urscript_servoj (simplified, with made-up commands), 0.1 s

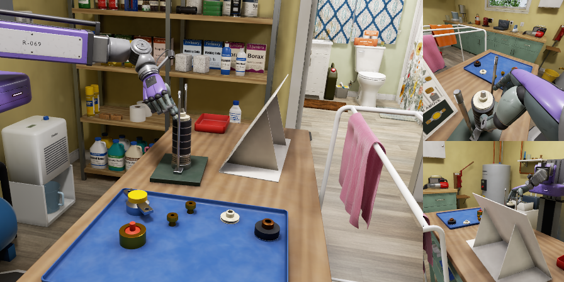R joints -35 84 25 -47 -76 131, 603 210 189, 51 13 -85, 23 -97 0, 37, tips 15 9 122, 16 86 123, 6 36 87, -9 32 78, -19 32 71. Torso joints 705. Base. Camera 908 -838 503, -17 92 -34, 98 19 5
servoj([-0.6109, 1.4668, 0.025, -0.8252, -1.3247, 2.2887])
rq_move(152)
set_thumb([0.015, 0.009, 0.122])
set_index([0.016, 0.086, 0.123])
set_middle([0.006, 0.036, 0.087])
set_ring([-0.009, 0.032, 0.078])
set_little([-0.019, 0.032, 0.071])
set_torso([0.705])
set_base([0.000, 0.000, 0.0000])

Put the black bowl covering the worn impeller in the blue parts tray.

servoj([-0.6021, 1.4412, 0.038, -0.8276, -1.3010, 2.3012])
rq_move(151)
set_ring([-0.008, 0.031, 0.077])
set_little([-0.018, 0.032, 0.071])
set_base([0.000, 0.000, 0.0002])
